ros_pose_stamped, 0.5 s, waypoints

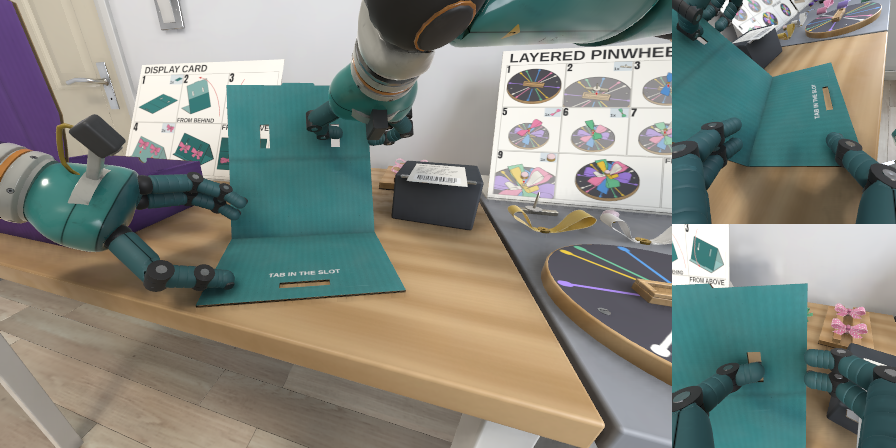R 532 -225 129, 85 -26 -47, -30 -95 0, 36, tips 0 -27 130, 12 26 131, -12 26 131. L 463 -29 35, -3 -88 -48, -91 22 -36, 88, tips 0 53 145, 12 -52 147, -12 -52 147. Base. Head -24 25. Camera 180 -38 171, 83 -37 -43, -41 -91 0
right_pose: {position: {x: 0.5323, y: -0.2247, z: 0.1286}, orientation: {x: 0.846, y: -0.128, z: 0.511, w: 0.078}}
right_gripper: {position: 0.0358}
right_thumb: {thumb_x: 0.0000, thumb_y: -0.0268, thumb_z: 0.1304}
right_index: {index_x: 0.0115, index_y: 0.0262, index_z: 0.1309}
right_middle: {middle_x: -0.0115, middle_y: 0.0260, middle_z: 0.1311}
left_pose: {position: {x: 0.4632, y: -0.0289, z: 0.0353}, orientation: {x: 0.457, y: -0.729, z: 0.424, w: 0.284}}
left_gripper: {position: 0.0875}
left_thumb: {thumb_x: 0.0000, thumb_y: 0.0529, thumb_z: 0.1452}
left_index: {index_x: 0.0115, index_y: -0.0517, index_z: 0.1469}
left_middle: {middle_x: -0.0115, middle_y: -0.0517, middle_z: 0.1469}
base: {forward: 0.0000, left: 0.0000, turn_left: 0.000}
head: {pan: -0.421, tilt: 0.440}

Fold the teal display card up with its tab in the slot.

right_pose: {position: {x: 0.5257, y: -0.2223, z: 0.1318}, orientation: {x: 0.833, y: -0.128, z: 0.532, w: 0.078}}
right_gripper: {position: 0.0209}
right_thumb: {thumb_x: 0.0000, thumb_y: -0.0114, thumb_z: 0.1215}
right_index: {index_x: 0.0115, index_y: 0.0141, index_z: 0.1268}
right_middle: {middle_x: -0.0115, middle_y: 0.0140, middle_z: 0.1259}
left_pose: {position: {x: 0.4632, y: -0.0286, z: 0.0248}, orientation: {x: 0.453, y: -0.733, z: 0.428, w: 0.272}}
left_gripper: {position: 0.0941}
left_thumb: {thumb_x: 0.0000, thumb_y: 0.0596, thumb_z: 0.1452}
left_index: {index_x: 0.0115, index_y: -0.0516, index_z: 0.1469}
left_middle: {middle_x: -0.0115, middle_y: -0.0516, middle_z: 0.1469}
base: {forward: -0.0001, left: 0.0002, turn_left: 0.000}
